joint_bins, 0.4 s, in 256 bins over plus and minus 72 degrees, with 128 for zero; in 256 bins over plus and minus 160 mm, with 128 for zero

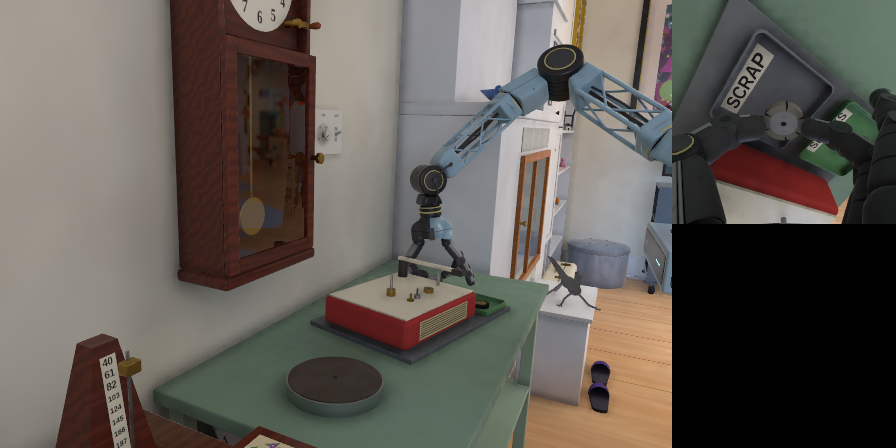R joints 40 55 49 106 127 -54 21, 673 -57 805, -12 -3 -99, -95 -27 12, 34, tips 0 -30 158, 30 97 176, 0 27 160, -30 95 177. Torso joints 471. Camera 333 1314 1220, 42 -89 -19, -90 -43 2

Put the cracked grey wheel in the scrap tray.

126 132 124 127 125 132 132 32 128 126 129 128 128 128 128 132 129 128 128 128 128
